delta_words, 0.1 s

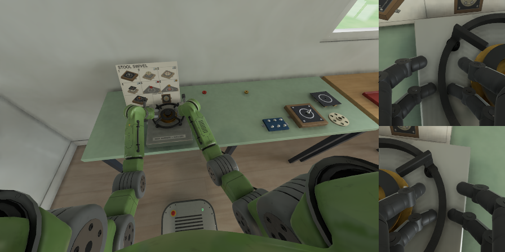R -42 635 588, -19 75 64, 96 -1 29, 37, tips 18 -27 147, 18 26 146, -18 15 143, -18 -14 143. L -247 634 561, 4 74 67, 100 -1 -4, 37, tips 18 27 147, 18 -26 147, -18 -14 144, -18 15 143. Base. Camera 721, 0 81 58, 100 0 0

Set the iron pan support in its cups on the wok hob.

R left 1 up 1 open 6t500497500i500503500m500513503r500488503 L up 1 open 6t500503500i500497500m500487503r500513503 B500500500
